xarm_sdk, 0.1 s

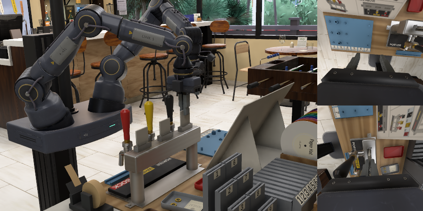R 543 66 225, 0 0 -100, 100 1 0, 4. L 447 247 241, 0 0 -100, 0 -100 0, 60. Base. Camera 1292 -952 579, -63 74 -25, 77 64 -4
right.set_servo_cartesian([542.6, 66.4, 224.6, -179.9, 0.1, 90.4])
right.set_gripper_position(30)
left.set_servo_cartesian([447.4, 247.5, 240.6, 180.0, 0.0, 0.1])
left.set_gripper_position(463)
base.move(0.0, 0.0, 0.0)

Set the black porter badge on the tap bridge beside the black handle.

right.set_servo_cartesian([542.5, 66.2, 218.1, -179.8, 0.1, 90.4])
right.set_gripper_position(0)
left.set_servo_cartesian([447.3, 247.4, 240.7, 180.0, 0.0, 0.1])
